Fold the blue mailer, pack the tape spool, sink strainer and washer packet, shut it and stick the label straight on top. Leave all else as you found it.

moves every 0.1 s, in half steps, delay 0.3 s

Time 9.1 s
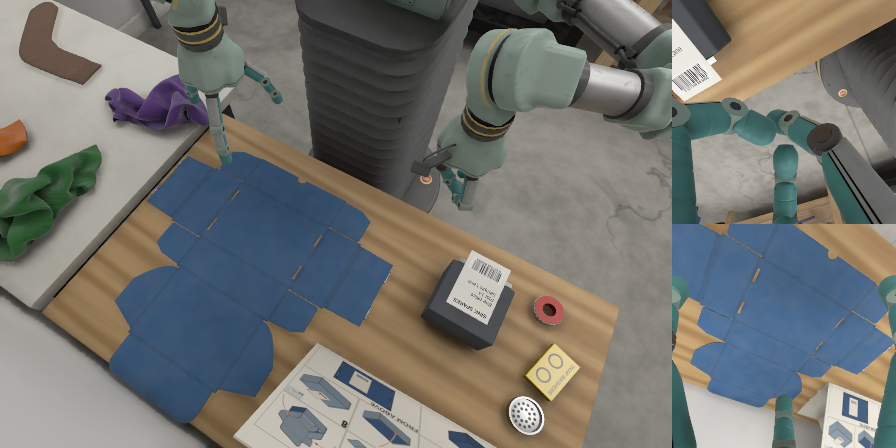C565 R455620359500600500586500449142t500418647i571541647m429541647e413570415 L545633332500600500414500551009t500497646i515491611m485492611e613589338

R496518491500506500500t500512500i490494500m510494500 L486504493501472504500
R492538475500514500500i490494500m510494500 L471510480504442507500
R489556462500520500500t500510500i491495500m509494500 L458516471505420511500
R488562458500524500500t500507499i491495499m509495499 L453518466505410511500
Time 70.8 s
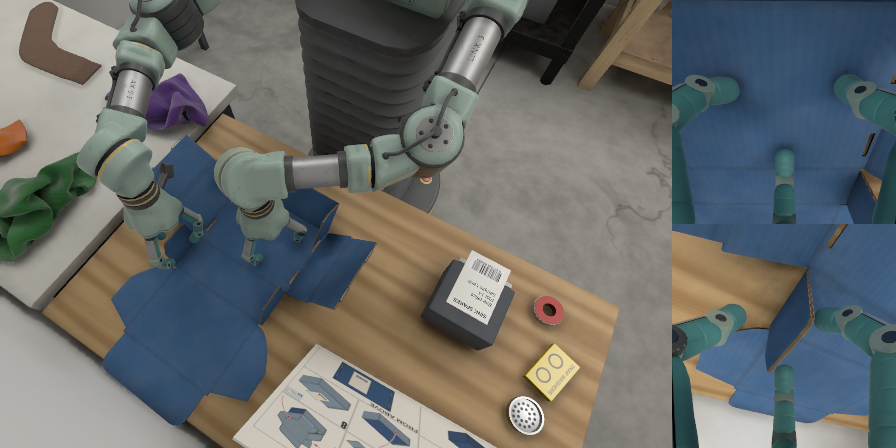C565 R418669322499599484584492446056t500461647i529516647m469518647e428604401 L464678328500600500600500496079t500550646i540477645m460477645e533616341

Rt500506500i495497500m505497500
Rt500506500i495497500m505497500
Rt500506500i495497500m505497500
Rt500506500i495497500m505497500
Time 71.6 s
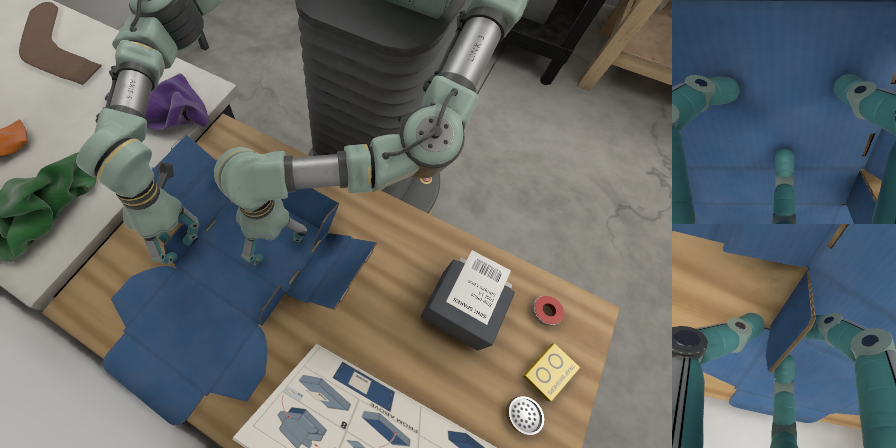C565 R418668322499599484584492446029t500476647i518510647m480512647e428604401 L464678328500600500600500496079t500550646i540477645m460477645e533616341

R500500502t500506500i495497500m505497500
Rt500506500i495497500m505497500
Rt500506499i494497499m505497499
Rt500506499i494497499m505497499
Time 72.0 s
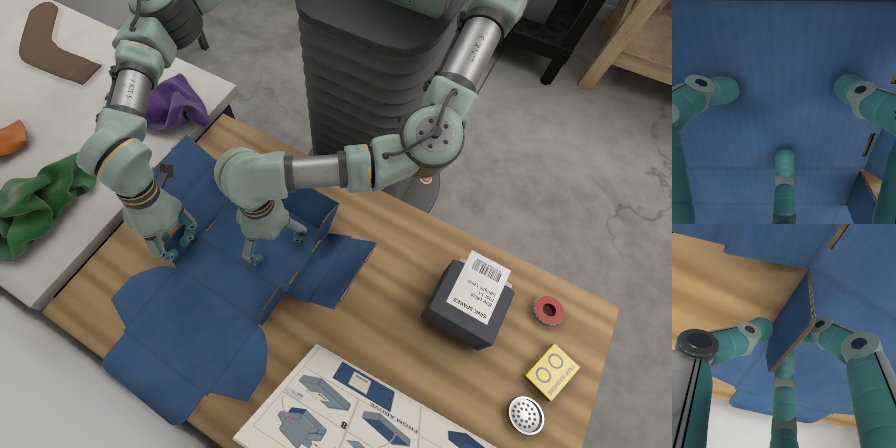C565 R418668322499599484584492446016t500483647i512507647m486508647e427604401 L464678328500600500600500496079t500550646i540477645m460477645e533616341

Rt500506500i495497500m505497500
R503496505498500500500t500500499i498498500
R506492509497500503500t500499499i500499499m504497500
R512486518493500504500t500507497i492494495m507496496
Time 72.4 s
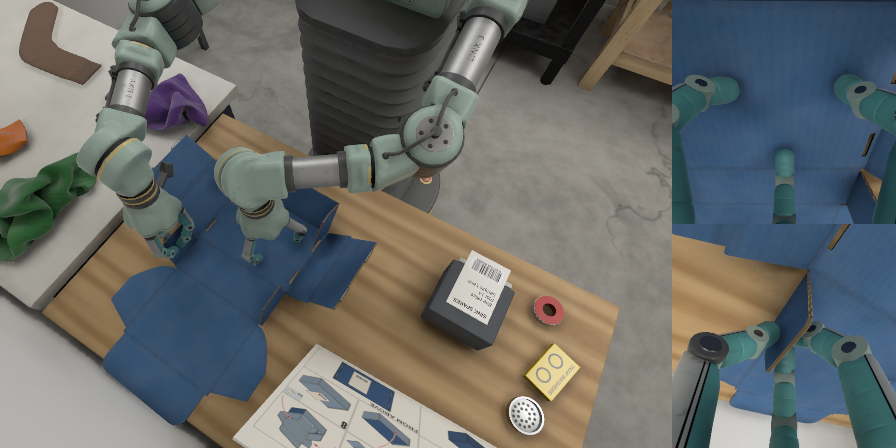C565 R418669322499599484584492446004t500489647i507505647m491506647e427604401 L464678328500600500600500496079t500550646i540477645m460477645e533616341

R518482524491500506500t500520491i478487484m520488485
R522482532489500507500t500529482i467481471m530482471
R525484535489502507500t500531478i465479465m533481466
R528488539489502507500m533481467
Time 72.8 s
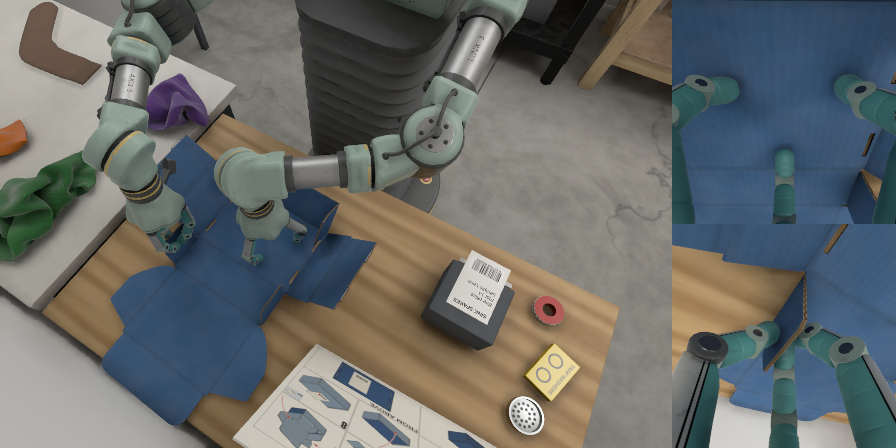C565 R419667325496598481584492446000t500489647i505504647m494504647e421604406 L464678328500600500600500496079t500550646i540477645m460477645e533616341

R531492542489502507500
R533498541489500507500t500529479m532481468
R533504541489500507500
R532510540491500506500
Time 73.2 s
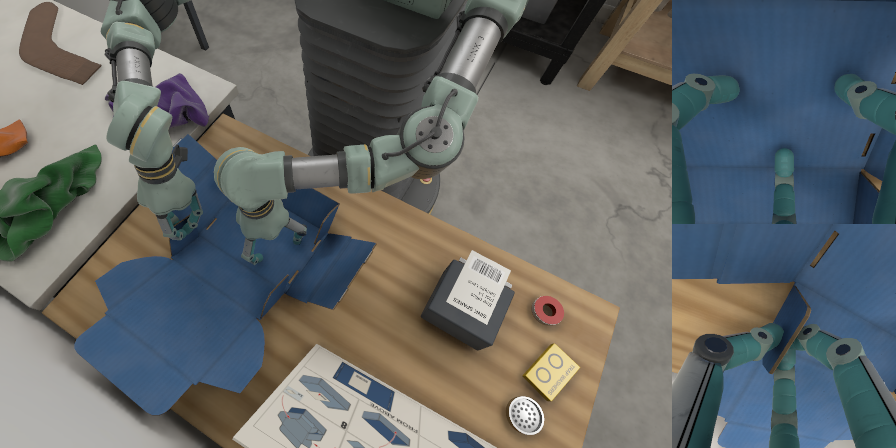C565 R423665330491596473584493446000t500491646i504504646m495504646e412605414 L464678329500600500600500495079t500551646i541478645m461477645e533616341

R532516538491500504500
R529524534493502504500i467479466
R524528531495502503500
R521532526497500503500
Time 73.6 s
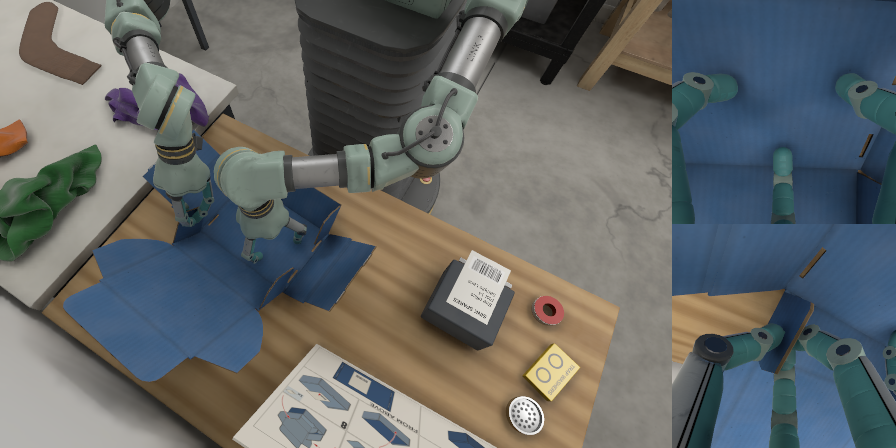C565 R427665336486593466584492446000t500491646i504504646m495504646e408607421 L464678329500600500600500495080t500551646i542477645m462477645e533616341

R518534522499500502500t500528480
R512538514
R506544509
R501548504
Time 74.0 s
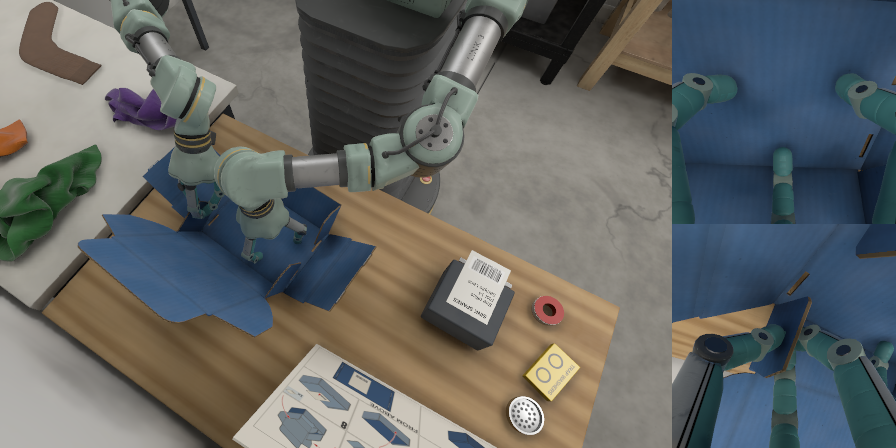C565 R430667340483590461584492446000t500492645i504505646m495504646e406609424 L464678329500600500600500495080t500551646i542477645m462477645e533616342

R498552500
R493548498t500526482
hold
hold
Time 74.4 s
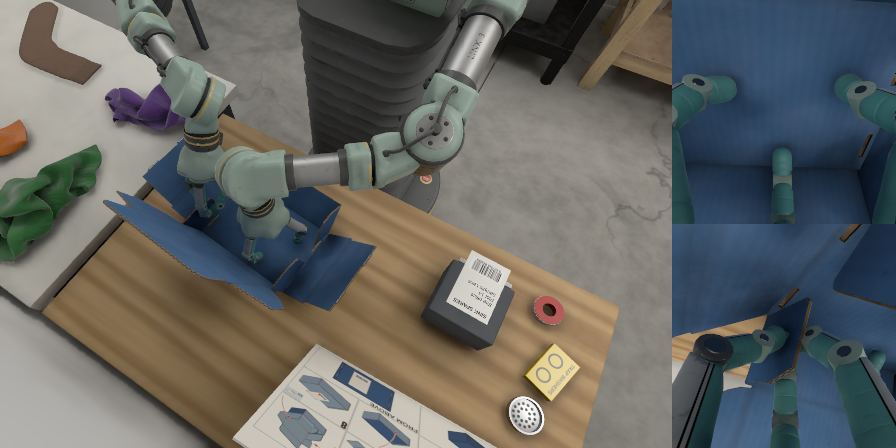C565 R432670342483590460584492446000t500494644i503506646m494506646e406612425 L464678329500600500600500495079t500550646i542476645m462476645e532617342

hold
hold
hold
R493530498 L504492499t500500501i502500502
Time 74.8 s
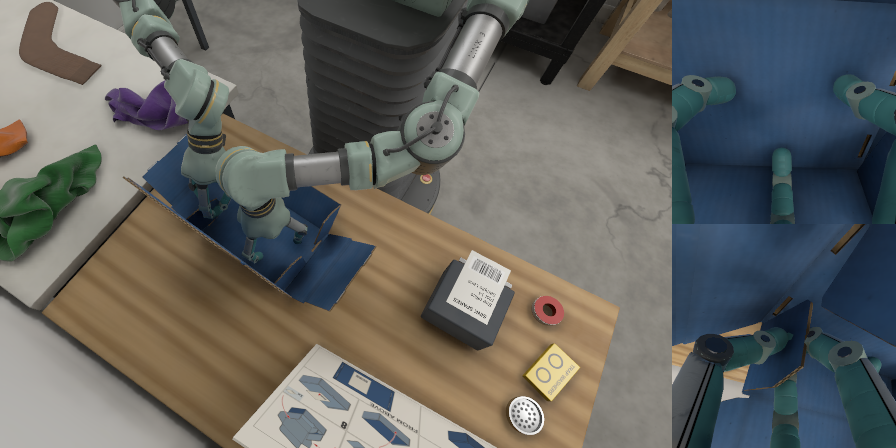C565 R433671342484590460584492446000t500495643i503507646m494506646e406613425 L464678329500600500600500495079t500550646i541475645m462476645e532617342

R498530500 L504448501500500500500t500503501i504499502m493498502
R500530502 L504406501498500511500t500507500i508497501m490497501
L501372506497502521500t500508500i507496500m491496500
L505362513497504532500m492496500
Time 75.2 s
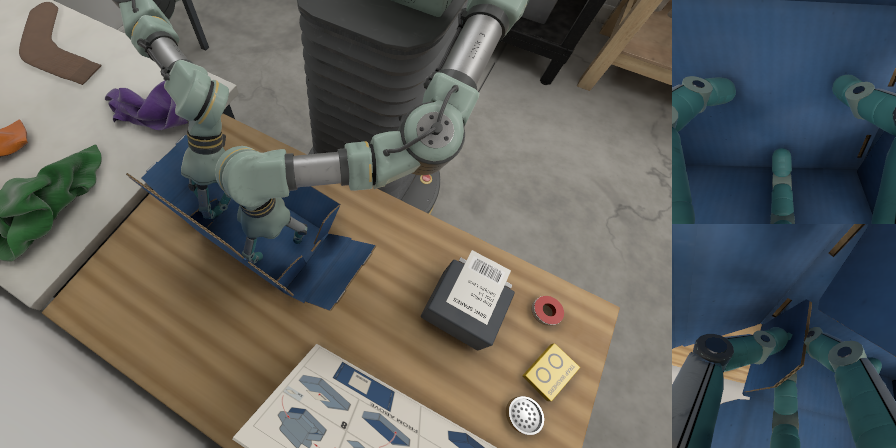C565 R432673342483590461584492446000t500495644i503507646m494506646e406613425 L464677329500600500600500495083t500550647i543475646m458475646e533615341

L501364514499506537500
L497376515500504541500m499499500
L489390513500500541500
L478410518500492541500
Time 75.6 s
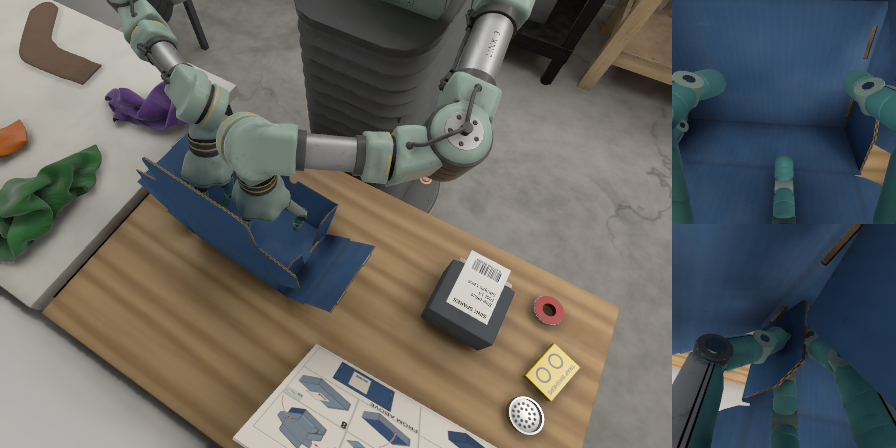C565 R432673342483590460584492446000t500494644i502507646m493506646e406613425 L464655330485599498599515493100t500558647i550471647m449471647e542607335

L467428516501486539500
L460448504502484534500
L457464486502488526500
L456482463502494516500
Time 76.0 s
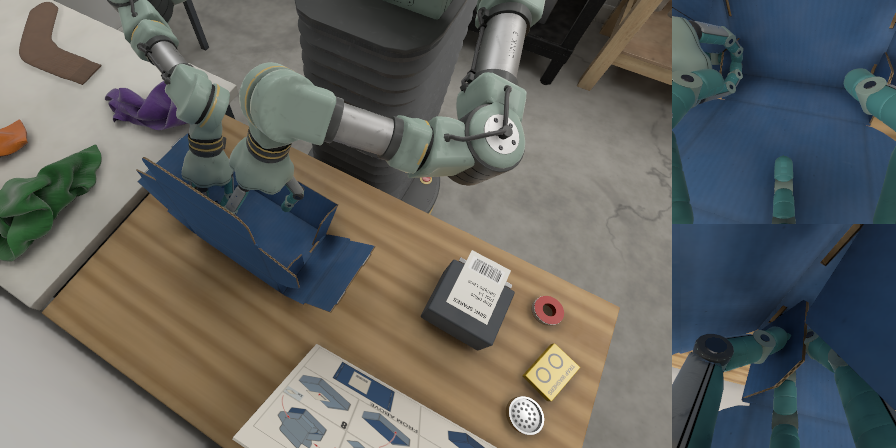C565 R432673342483590460584492446000t500494644i502507646m493506646e406613425 L460638332462592497592538495100t500558647i550471647m450471647e549607333

L454494447
L454506437
L456512437
L470512454
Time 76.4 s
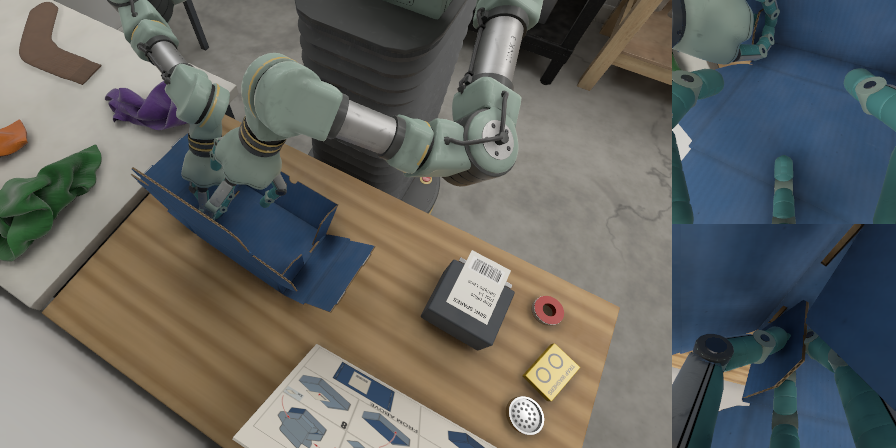C565 R432673342483590460584492446000t500494644i502507646m493506646e406613425 L452634328451587495587549501099t500558647i550471647m451471647e546609334

R503518505 L489506480m496499500
L521494526m495499500
L550486562500498502500m494498500
L574488568510496506500m494498499
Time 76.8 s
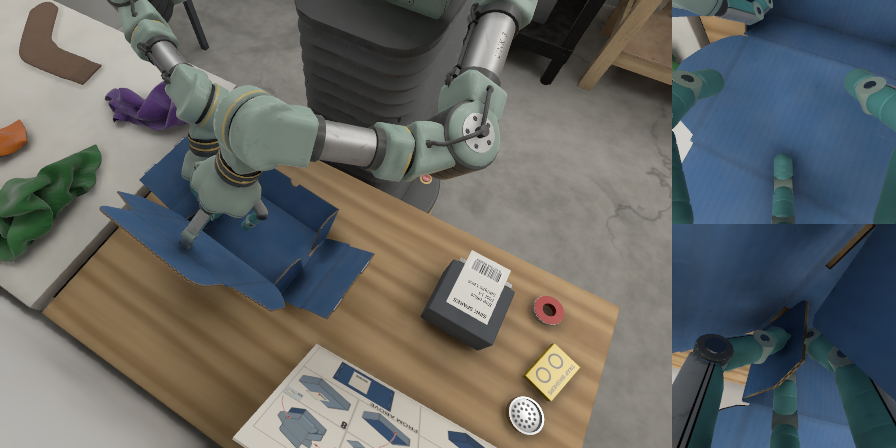C565 R432673342483590460584492446000t500494644i502507646m493506646e406613425 L446636319451587496587549500097t500558647i550471647m453472647e540607336

L585496553521496509500
L591506525532496515500m499500500
L593514508540496519500m502501500
L594518498542494521500
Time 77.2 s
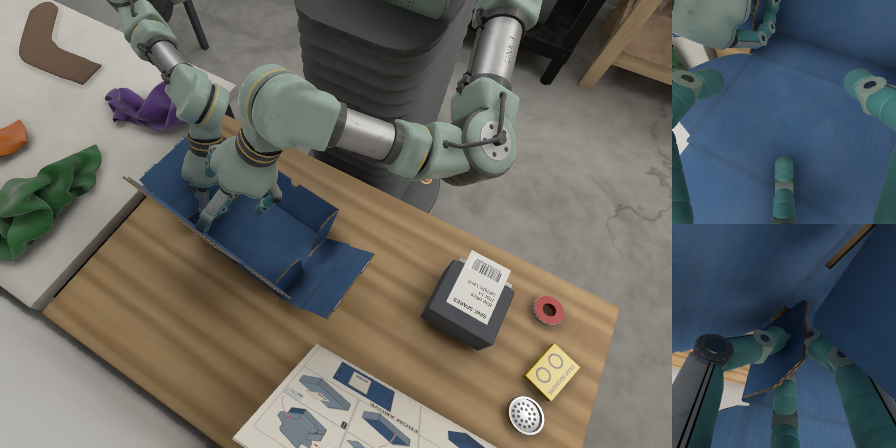C565 R432673342483590460584492446000t500494644i502507646m493506646e406613425 L456634329448586498585552504101t500558647i550471647m448470646e551612333

L594520496542494521500
L582520499540494521500
L566524502542496521500
L547526505542498521500
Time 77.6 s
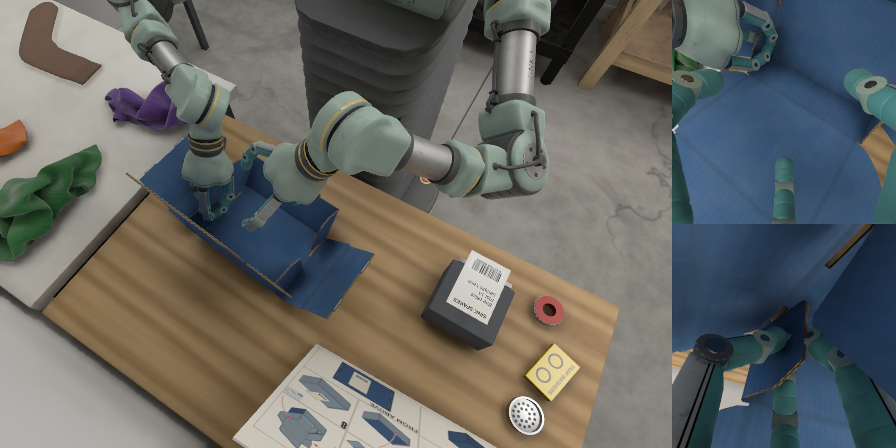C565 R432673342483590460584492446000t500494644i502507646m493505646e406613425 L472636330438577515578559520100t500558647i550471646m449471646e568624335

L532530507542500521500
L525530508542500521500
L523532511542500521500
L521530511542500521500
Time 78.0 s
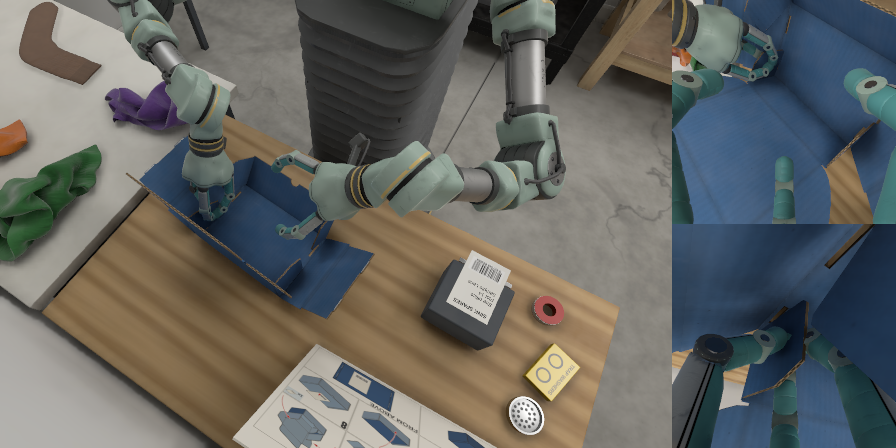C565 R432673342483590460584492446000t500494644i502507646m493505646e406613425 L481640331429563531570562536100t500558647i550471647m449471646e579635340

L521532511542500521500
L521530511542500521500
L522532513542500521500
L520532514542500521500
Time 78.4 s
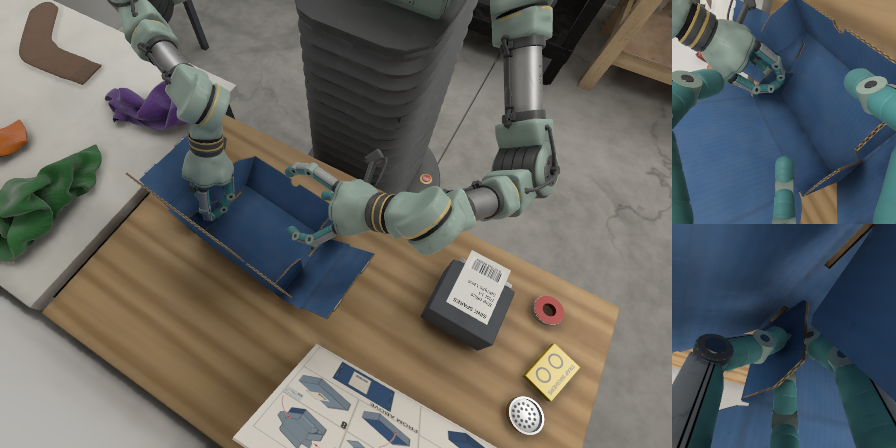C565 R432673342483590460584492446000t500494644i502507646m493505646e406613425 L485645333422544545562559551100t500558647i550471646m449471646e583644347

L519530512540498519500
L513520509528498514500
L508510506
hold
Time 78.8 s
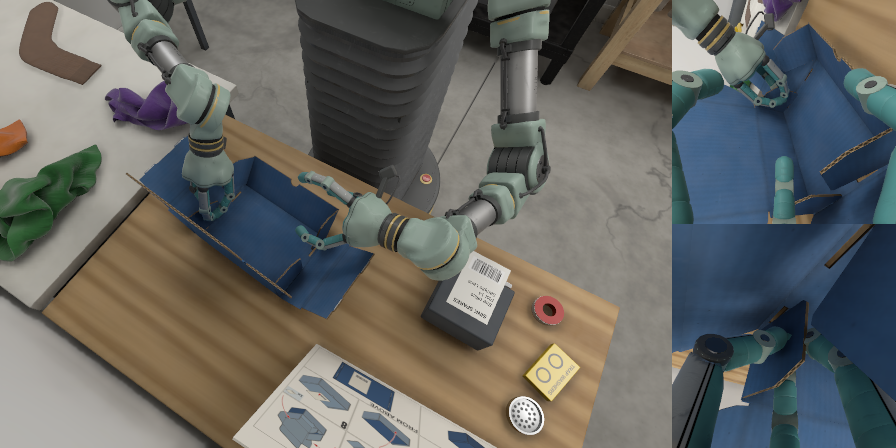C565 R432673342483590460584492446000t500494644i502507646m493505646e406613425 L488650335418521552555552565100t500558647i550471647m449471646e584653354

hold
hold
hold
L498498500
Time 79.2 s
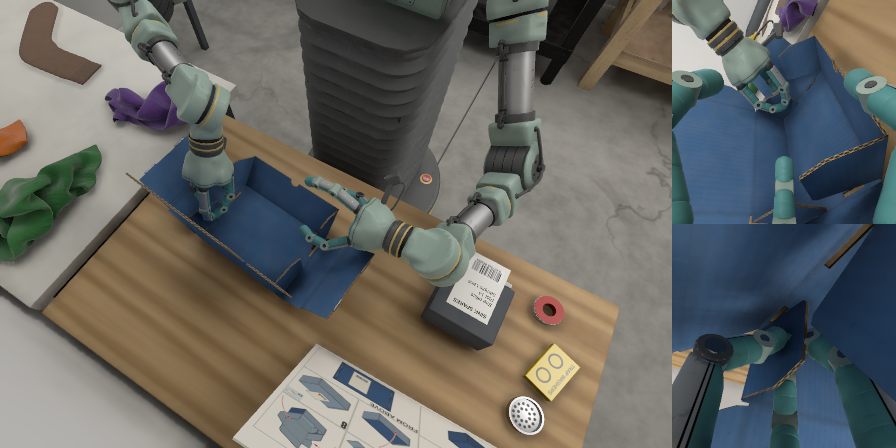C565 R432673342483590460584492446000t500494644i502507646m493505646e406613425 L489652336417515553553550569100t500558647i550471646m449471646e585655356

L497498503
L495498503
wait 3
L496504491500504500500
L491508480500508500500
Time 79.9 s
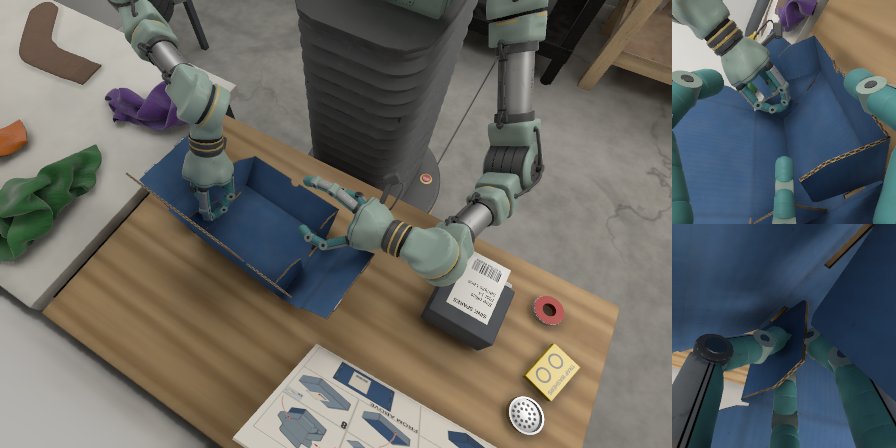C565 R432673342483590460584492446000t500494644i502507646m493505646e406613425 L489652336417515553553550569100t500558647i550471647m449471646e584655356

L487512470500510500500
L485514471500510500500
L486516475
L487518481
L488516484
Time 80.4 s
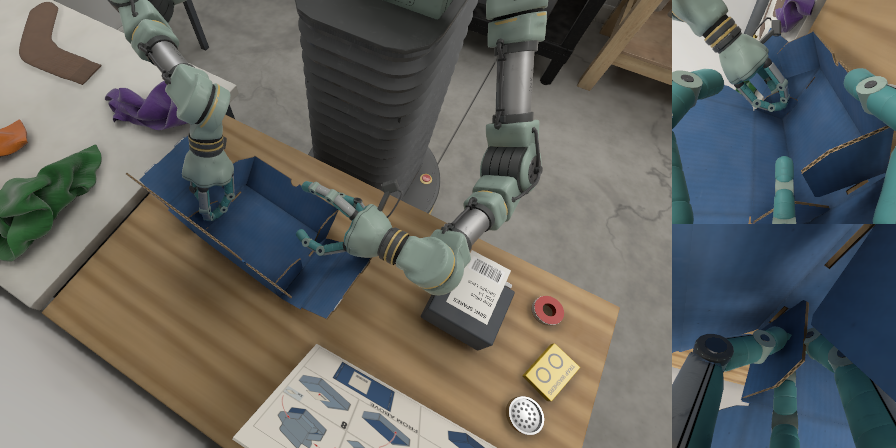C565 R432673342483590460584492446000t500494644i502507646m493505646e406613425 L487654332419515557556550566100t500558647i550471647m449471646e580651352

L486510485
L481502482
L477498475498496499500
L474498469
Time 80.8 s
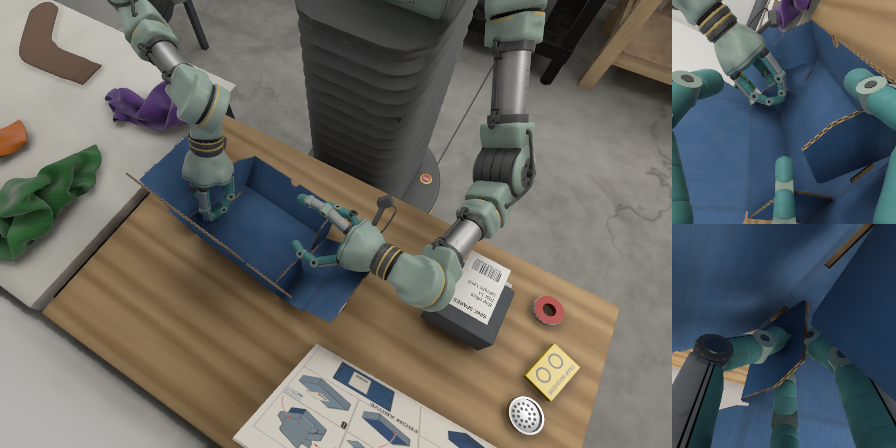C565 R432673342483590460584492446000t500494644i502507646m493505646e406613425 L485657329420515558557550565100t500558647i550471647m449471646e575648349

L474502467
L474506469498496500500
L473510472
L473514472498496500500t500502500m497499500
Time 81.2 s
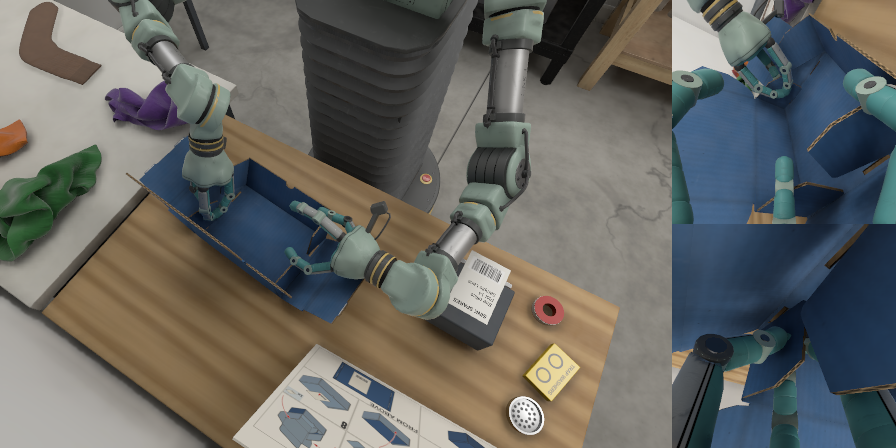C565 R432673342483590460584492446000t500494644i502507646m493505646e406613425 L482655324420516557557549566099t500557647i550471647m450471646e570645346

L475516473498496500500m495499500
L481518482498496500500t500503499m493499500
L487520491500496500500m490499499
L493526498501496498500m488499499
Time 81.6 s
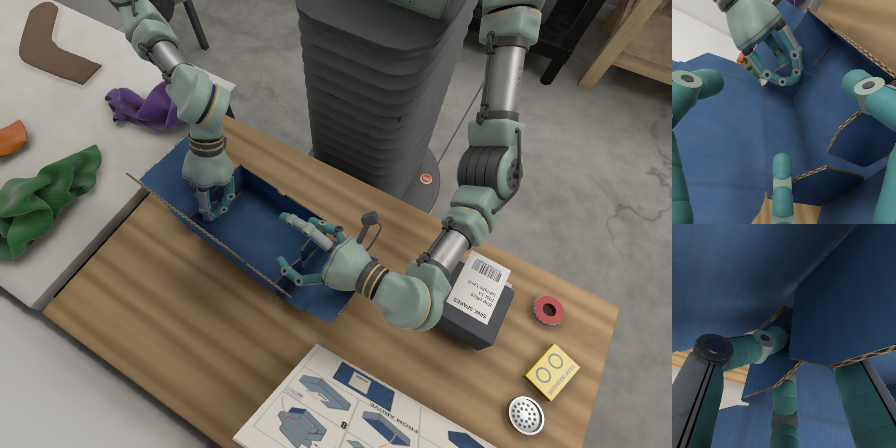C565 R432673342483590460584492446000t500494644i502507646m493505646e406613425 L478655319419516556556549567095t500557647i550471647m456471647e564640344

L496530501503498495500t500503500m487499499
L497530503m485499499
L497530503501500498500m483498498
Lm481498498
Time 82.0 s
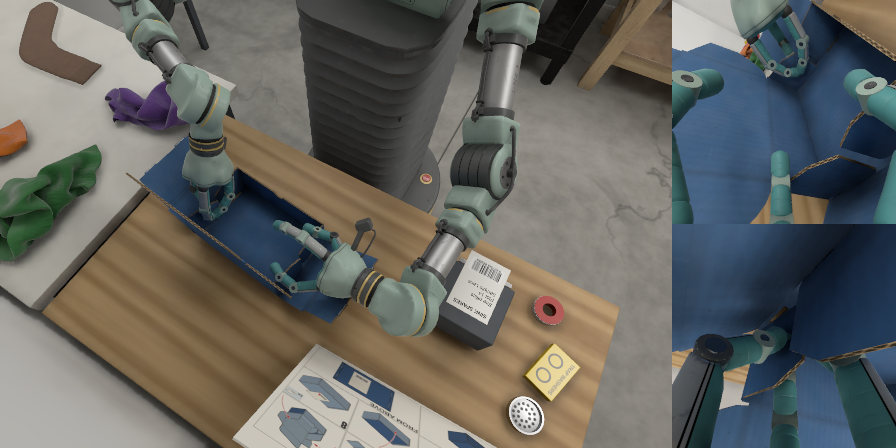C565 R432673342483590460584492446000t500494644i502507646m493505646e406613425 L476656317418515555555548568095t500558646i550471647m458471647e562639343

Lm478500498
Lm476500497
Rt500520488i475481477m527483478 Lt500503501m474500497
R501508504t500507496i490493494m510494494 L497532503501500498500m472500496
R500494502505500497500t500499500i501500500m499500500 L497534503503500497500m472498496
R499470506512502491500t500498500i502501500m499501500 Lm471498495
R498446511519504487500t500497499i503501499m498501499 Lm468500495
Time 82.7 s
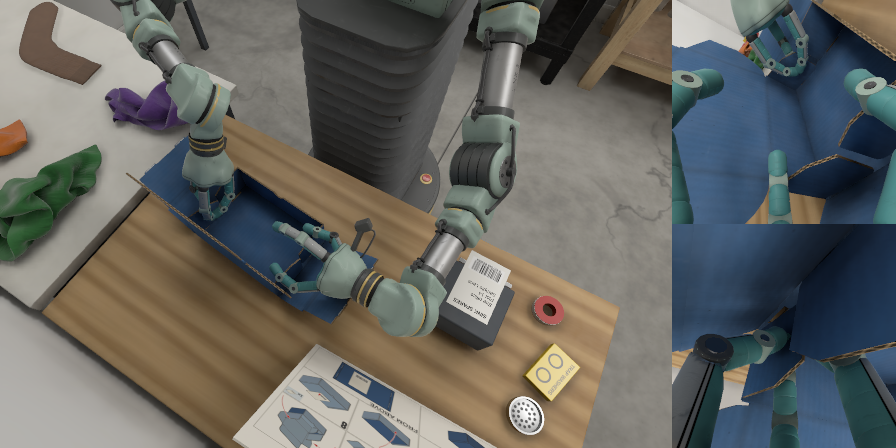C565 R432673342483590460584492446000t500494644i502507646m493505646e406613425 L476656317418516555555547569095t500558647i550471647m459470647e561638343

R498426517525506484500t500497499i503501499m498501499 Lm467502494
R493422522524506482500t500486501i513505500m490505500 Lm467505494
R479426532524504480500t500477502i521508501m482509500 Lt500501499m467506493
R459432545521502478500t500472502i527511501m477512500 Lt500501499m467507493
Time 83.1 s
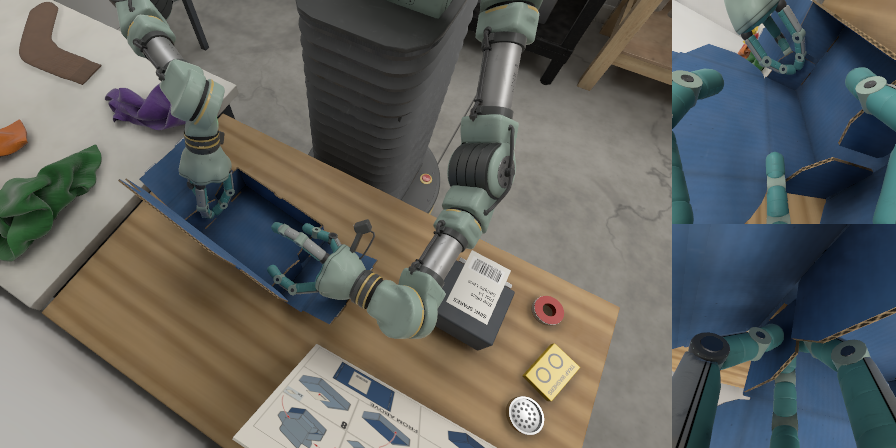C565 R432667344487594467583492444006t500490644i505509646m490507647e406607423 L476656316418515555555547569099t500559647i550471647m457465647e561638343

R440436558521500476500t500474501i525512500m477512500 Lt500501499m467508493
R428442567519498475500t500485501 Lm468510493
R418456571514498474500t500493500i510505499 Lm468511493
R415472572510496475500 Lm468511493
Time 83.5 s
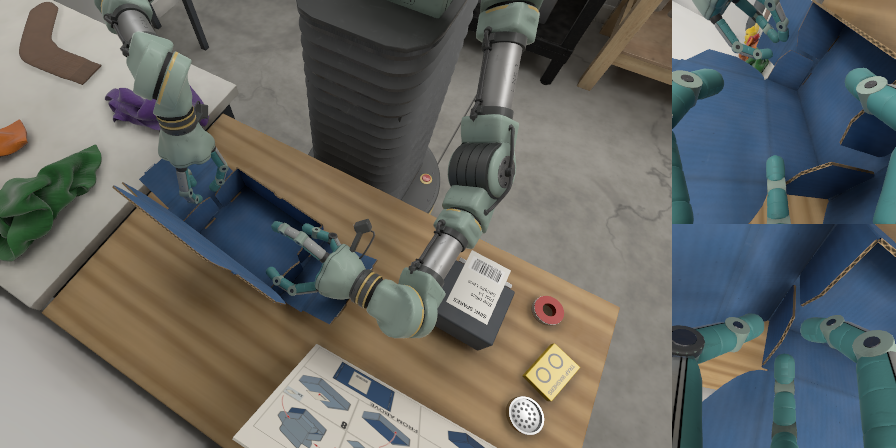C565 R429655350497598481580491441050t500465646i526517647m472516647e402599427 L476655316418515555555549568101t500559646i550471647m454463647e561638343

R410494571501498477500i502500500m499501500 Lm468512492
R410512569493498479500 Lt500500501m468512492
R421534558489500482500 Lm467513492
R439546544490500484500 Lm468511493
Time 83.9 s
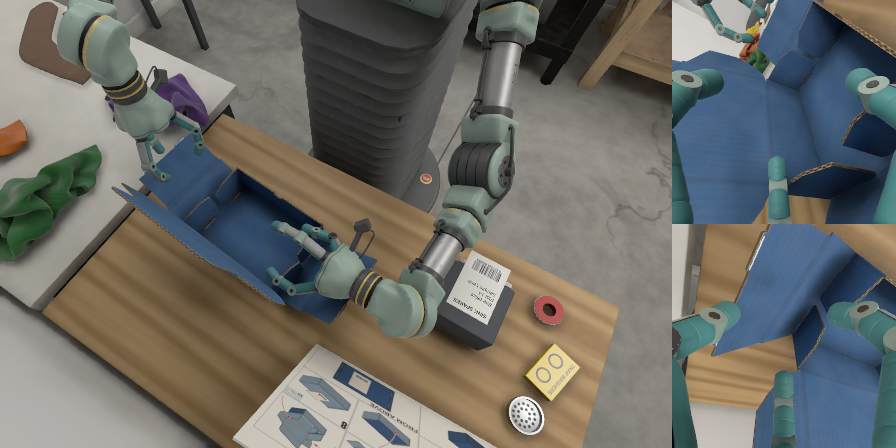C565 R415648362512599489579484441075t500454647i539523646m460523647e395595439 L476655316418515555555549568101t500559646i550471647m452465647e561638343

R467556524493500489500 Lm467511492
R489558507494500491500 Lm467511492
R515544486491500490500 Lm466512492
R536520471488500486500 Lm466512492
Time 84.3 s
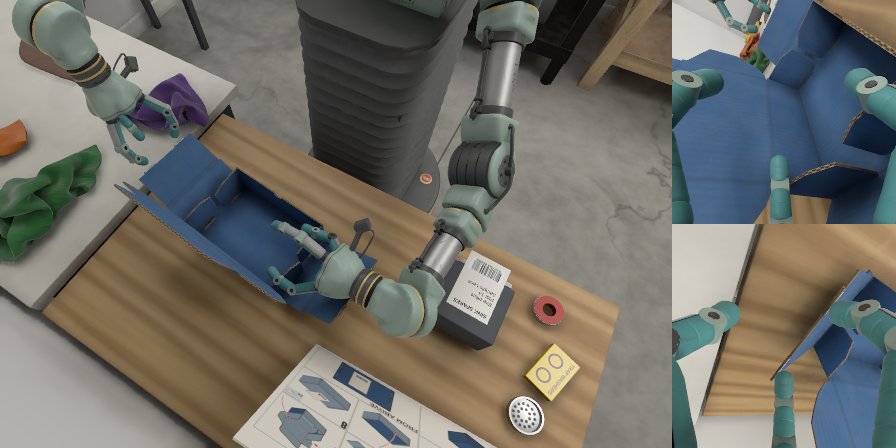C565 R403653372523596483577472443076t500454647i540523647m460523647e391601452 L476655316418516555554550567099t500558647i550471647m453468647e561638343

R548492462489500488500 Lm465513492
R552476461493500489500
R552468459494500493500 Lt500500499m465514491
R554466458496500493500
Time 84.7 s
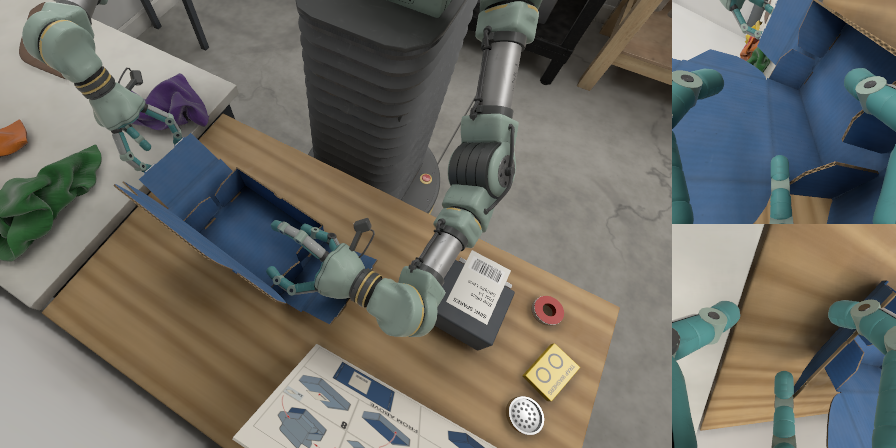C565 R405660370529593478575464445076t500454647i540523647m460523647e392606452 L475655316418515555554550567099t500558647i550471647m452468647e561638343

R557470455494500493500 Lm464515490
R559476455494500493500 Lt500502500
R559484453494500493500 Lm464516490
R557490455496500493500 Lt500503500
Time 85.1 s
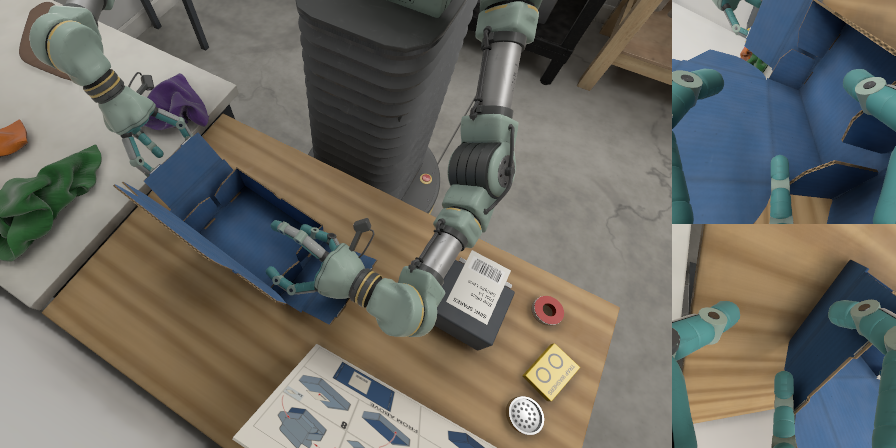C565 R414655363534591475573458446076t500454647i540523647m460523647e394606447 L475655316418515555554551567099t500557646i550471647m452468647e561638343

R552492459 Lt500503500
R548492462500500500500
R543498465504500507500 Lt500504500
R543504467509500512500m499501500
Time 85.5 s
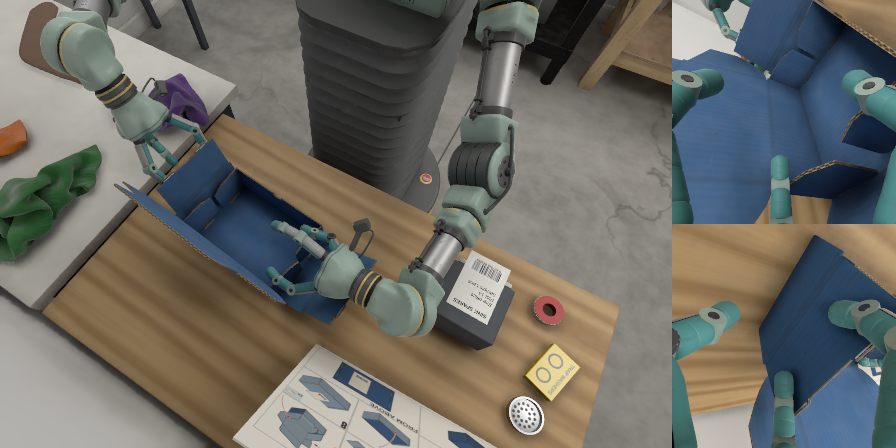C565 R424652356537589472571454447076t500454647i540523647m460523647e396607440 L475655316418515555554551567099t500556646i550471646m452468647e561638343

R540514468512500516500 Lt500504500
R538522470512500516500 Lt500504500
R529530476506500509500m499502500
R522536482500500500500i500502500m499503500 Lt500504500
